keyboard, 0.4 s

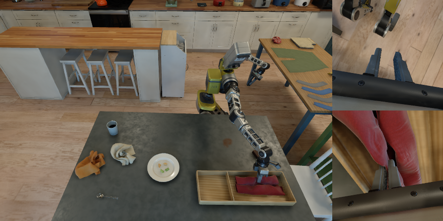R 576 1167 608, -1 94 -34, -15 -33 -93, 5. L 830 1129 1626, -49 87 -7, -20 -4 98, 26. Base. Camera 1210, -1 68 73, 100 1 0

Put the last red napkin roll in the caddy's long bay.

R> f6 s3 k1
